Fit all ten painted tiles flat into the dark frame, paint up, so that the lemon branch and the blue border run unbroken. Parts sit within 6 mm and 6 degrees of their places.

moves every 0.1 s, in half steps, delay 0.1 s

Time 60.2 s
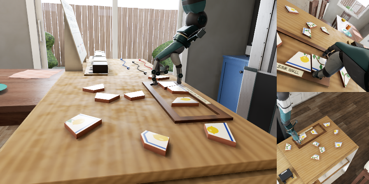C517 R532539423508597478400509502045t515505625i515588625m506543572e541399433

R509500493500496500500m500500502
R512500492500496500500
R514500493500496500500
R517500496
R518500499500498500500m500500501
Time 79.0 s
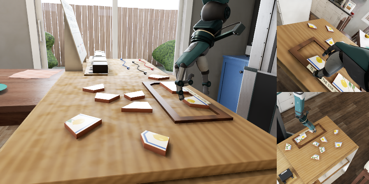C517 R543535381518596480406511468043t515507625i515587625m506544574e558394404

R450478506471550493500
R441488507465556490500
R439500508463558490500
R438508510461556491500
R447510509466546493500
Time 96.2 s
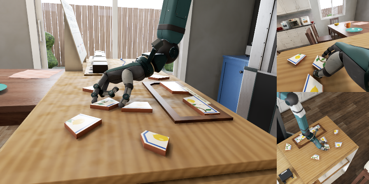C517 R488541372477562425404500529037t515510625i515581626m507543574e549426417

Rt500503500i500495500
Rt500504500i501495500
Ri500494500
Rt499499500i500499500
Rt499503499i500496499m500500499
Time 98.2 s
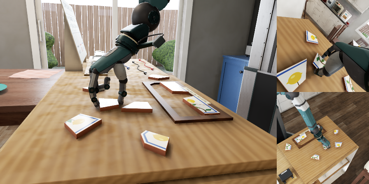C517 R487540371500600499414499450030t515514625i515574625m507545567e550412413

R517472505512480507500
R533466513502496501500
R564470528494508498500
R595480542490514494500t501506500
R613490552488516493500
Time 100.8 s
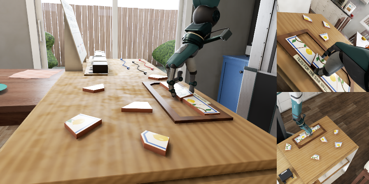C517 R539539393515599491408510461030t516514624i515575626m507545567e553397410

hold
hold
hold
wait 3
R499498502502498501500
hold
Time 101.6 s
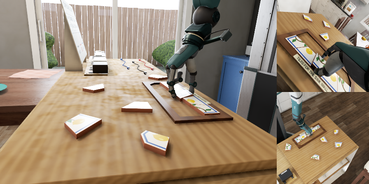C517 R539539393514599491408510461030t516514624i515575626m507545567e553397410

R499500502502498501500
hold
hold
hold
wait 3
Rt500502500i500497500
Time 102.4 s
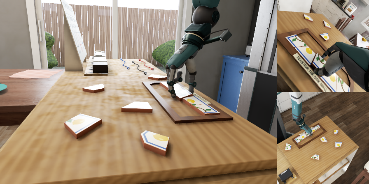C517 R539539393514599493409510460030t516514624i515575626m507545567e553397410

R500498500t500501500i500499500
Rt500498500i500502500
Rt500496500i500504500
Rt500493500i500509500m500500502
Rt499497500i500507500m500499505
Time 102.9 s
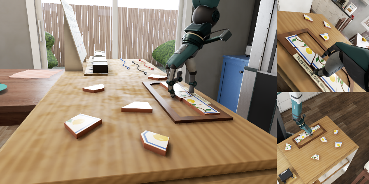C517 R539539393514599493409510460036t516511624i515579626m507545567e553397410

hold
Rm500499505
R502500505
R506500511500502500500t500501500
R512500513m500500501
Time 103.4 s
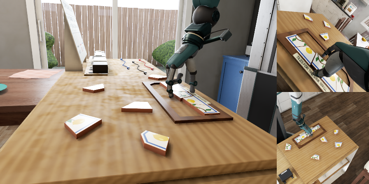C517 R539539394514599493409510461039t515510624i515584626m507543573e553397410

R517500511
R517500507
R516500504500498500500i500499500
R511500504
R506500502
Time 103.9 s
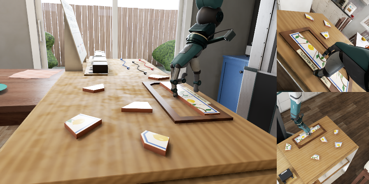C517 R543539396514599492409510460039t515510624i515586626m507543574e553397410

hold
Ri500496500
Ri500495500
R500500500t500493500i501502500
R498496499i501503500
R492488503502500501500i501503500
R487476510503496503500t500498500i500502500
R486468529506490513500
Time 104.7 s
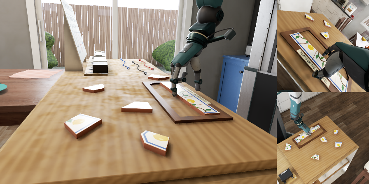C517 R542537397514599493409510460047t515504624i516589626m507543574e553394411

R486466557512480524500
R483470579519474533500
R483478592525470540500
R480488598530470542500
R480496600534472544500
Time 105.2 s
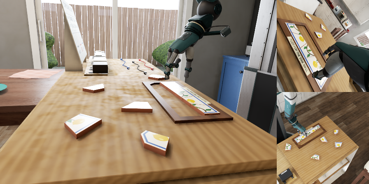C517 R537530415486599509420494441048t515504624i515590626m507543574e546394423

R481506602539476542500
R481516602544480541500
R481524596545482538500
R481530589546486536500
R485528574540490529500
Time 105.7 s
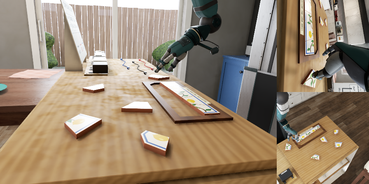C517 R530532442448577536437493423048t515504624i515590626m507543574e539412441

R490522552529494518500
R494514530516498509500
hold
hold
hold
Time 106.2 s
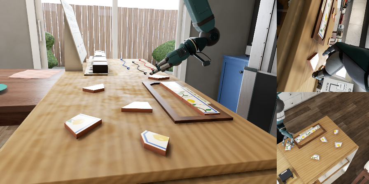C517 R528536452438563547440500420048t515504624i515590626m507543574e538419447

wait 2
R500510500t500505500i500496500
R500520500
R500524500i500496500
R500522500t500504500i500495500
R500514500t500504500
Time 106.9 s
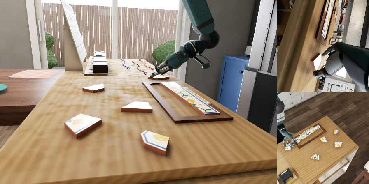C517 R528540452438563547440500420041t515508624i515586626m507543574e539423447

Ri500495500
R500500500t500504500i500495500
Ri500495500
Rt500503500i500495500
Rt500504500i500495500
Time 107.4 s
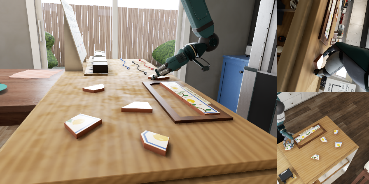C517 R528541452438563547440500420032t515513624i515578626m507543574e539424447

Rt500499500i500499500
Rt500504499i500496499m500500499
Rt500505499i500495499m500500497
Rt500506499i500494499
Rt500506500m500500497
R500498500496504494500m500500497
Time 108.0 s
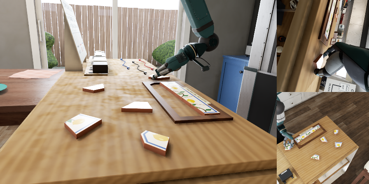C517 R528541452438563547440500420031t515514624i515577625m507543571e539424447

R497496501488510487500m500500497
R493494501475522475500m500500497
R492494503465534464500
R491494505459542462500
R492494503458548466500
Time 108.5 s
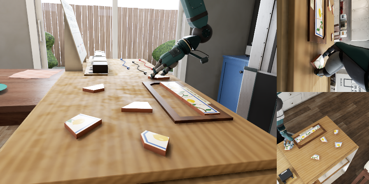C517 R527541452466586539423499436031t513514624i515577625m507543567e537410450

R492496503455554471500
R493496506455558478500
R495498507457560483500
R495498507457560489500
R497500507458560496500
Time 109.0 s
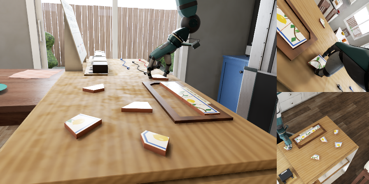C517 R527540452499600505400499491031t514514624i515577625m507543567e537401455

R501500509457562500500
R503500508457562504500
R503502508457560511500
R505502509457558517500
R508504507455554521500
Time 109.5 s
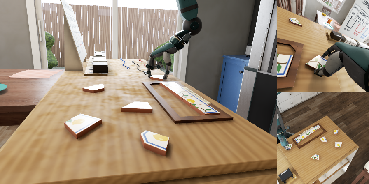C517 R527540453486595471409499541031t514514624i515577625m507543567e537407460

R507504505457548526500
R507500505461540527500
R506486502472526521500
R505474493484512513500
R503470467496494505500
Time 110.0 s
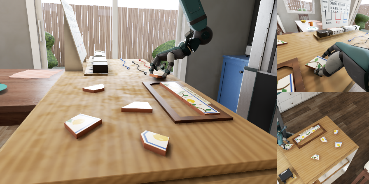C517 R527537452458578453426500567031t515514624i515577625m507543567e537417461

R500474435503478499500
R502480404508466497500
R504488383509458495500
R503492374510456496500
R502494371510454496500
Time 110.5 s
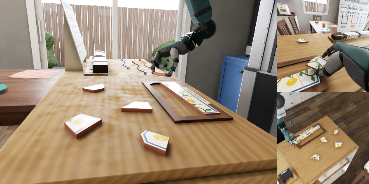C517 R529533427476582448409499541031t515514624i515577625m507543567e539409439

R503496368510456497500
R504498366510458497500
R506502367510458497500
R505506369512460498500
R506510384510466497500
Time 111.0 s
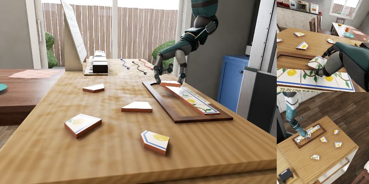C517 R530533393498587451400499503031t515514624i515577625m507543567e549402414

R506512403507474499500
R505510439504484500500
R503508471502492501500
R502504490
hold
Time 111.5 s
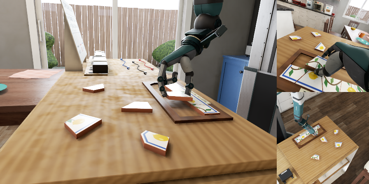C517 R531536379505589455401500490031t515514624i515577625m507543567e554403407

hold
hold
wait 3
R498504499503498497500
R496508499508496497500
R494508498509496495500
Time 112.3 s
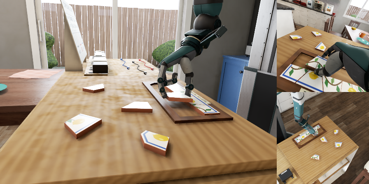C517 R531537379506590457401501488031t515514624i515577625m507543567e554403406

R494508498509496495500
hold
hold
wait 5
Rt500503500i500497500
Rt499500500i500499500
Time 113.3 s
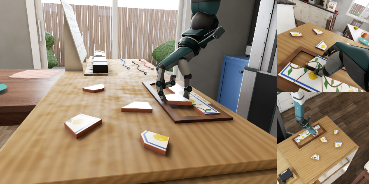C517 R531538379509592461401504487031t515514624i515577625m507543567e554402407

Rt500498500i500502500
Rt500496500i500504500
Rt500494500i500508500m500500502
Rt500495500m500500504
Rt500498500i500504500m500500505
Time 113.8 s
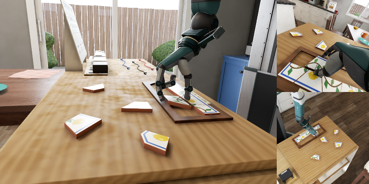C517 R531538379509592461401504487040t515509624i515584625m507543569e554402407

Rm500500505
R504500500
R510500497500498500500
R514500497
R517500500500498500500
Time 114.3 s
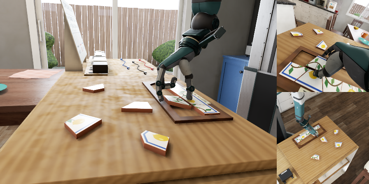C517 R532538378509592461401504486040t515508624i515585625m507543574e555402406

R516500502500498500500
R514500503500498500500
R510500502
R506500500
hold
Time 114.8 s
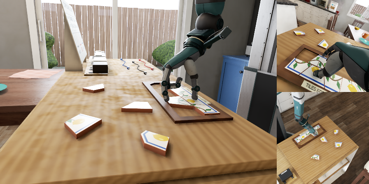C517 R535538379510592461401504484041t515508624i515586625m507543574e556402405

hold
Ri501499500
R498500499t500497500i501502500
R496498499i501503500
R486490503504498501500
R473480513509494506500i500501500
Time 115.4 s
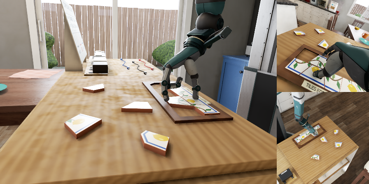C517 R533537379509592463401503483045t515506624i516588625m507543574e555401406

R460472529518484514500
R444470549528474522500i499500500
R432472561535468525500
R426476567542464525500
R423484568543462526500
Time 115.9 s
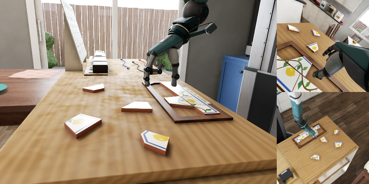C517 R518530393497599489409493460045t515505624i515588625m507543574e550393416

R423492568544462524500
R420498569545462522500
R422504570545462522500
R422508570546462520500
R421510568546462519500
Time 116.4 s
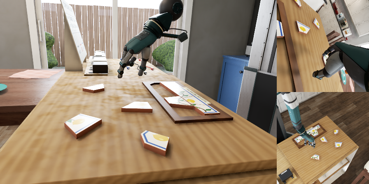C517 R497530412474593524430499428045t515505624i515588625m507543574e544394428

R424512566545462516500
R428514562545462516500
R441512552538468513500
R458508535525478508500
R479504520513488505500
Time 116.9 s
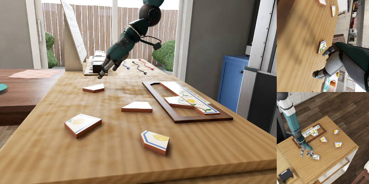C517 R479533426453577544454520414045t515505624i515588625m507543574e540400436

R493502508506496502500
hold
hold
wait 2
R500508500
R503518499
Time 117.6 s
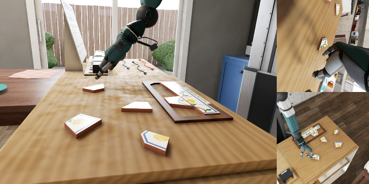C517 R478533427451575544455522413045t515505624i515588625m507543574e540402437

R516524493500498500500
R528522483500496500500
R543514472500492500500
R552506461500488500500
R548500450500486500500
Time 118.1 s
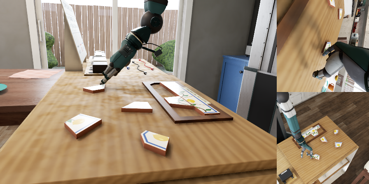C517 R485538423449575542459522412045t515505624i515588625m507543574e541404432

R538498444500486500500
R517488447499490504500
R498478452494492509500
R467484444488494523500
R445496433482494534500
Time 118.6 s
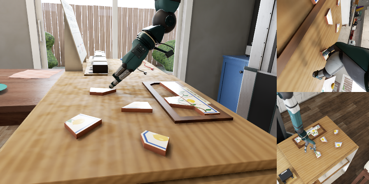C517 R489535409441573535467518407045t515505624i515588625m507543574e544404424

R448506442483496532500
R463508457486498525500
R481504477
hold
R501500498499500502500
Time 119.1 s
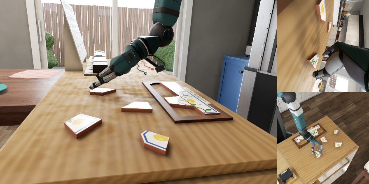C517 R478535398427563526467500406045t515505624i515588625m507543574e545414422

hold
hold
hold
R500510500t500504500i500495500
R503522499
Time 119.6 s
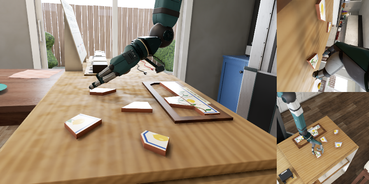C517 R479536398426563525467500406045t515505624i515588625m507543574e545415422

R503526499t500504500i500495500
R503522499t500504500i500495500
R502514501i500495500
Rt500503500i500495500
Rt500503500i500495500
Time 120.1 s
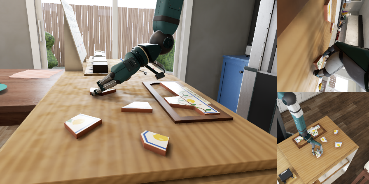C517 R479541397426563525467500406035t515511624i515580625m507543574e546420422

Rt500504500i500495500
Rt500504500i500495500
Rt500504500i500495500
Rt500504500i500495500
Rt501501500i501498500
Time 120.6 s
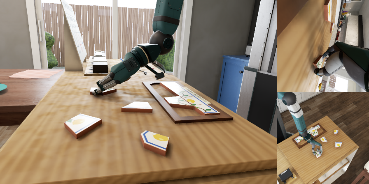C517 R479541397426563525467500406027t515515625i515573626m507543574e546420422

Rt501505499i501495499m500500499
Rm500500497
Rt500506499i500494499
Rm500500497
Rm500500497
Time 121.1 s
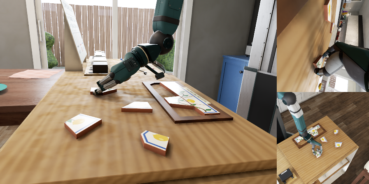C517 R479541397426563525467500406026t515516624i515573625m507543571e546420422

R500498500497504492500m500500497
R498496499492510482500
R494494500485520468500m500501498
R491494501478530457500
R489494500474540453500
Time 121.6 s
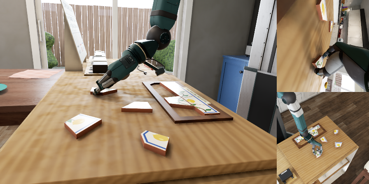C517 R479541397441576527457499410027t514516624i515573625m507544567e545414423

R491494501469546453500
R490496503468552457500
R492498503465556462500
R494498504464558471500
R493500506462558476500
